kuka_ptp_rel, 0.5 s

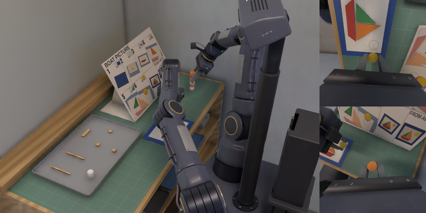R joints 34 8 -18 98 25 54 83, 385 -494 130, 46 20 -86, 47 -88 5, 23. L joints -48 91 47 22 -59 92 -24, 416 -325 48, 1 0 -100, 100 0 1, 31. Torso joints 448. Base. Camera -156 877 1053, 37 -71 -60, -89 -45 -1

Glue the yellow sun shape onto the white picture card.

R: PTP_REL {A1 0.06, A2 0.03, A3 -0.02, A4 -0.04, A5 0.07, A6 0.06, A7 -0.10}
R: GRIP(0.0)
L: PTP_REL {A1 6.39, A2 -3.36, A3 -0.90, A4 13.78, A5 0.13, A6 -4.97, A7 4.65}
L: GRIP(27.1)
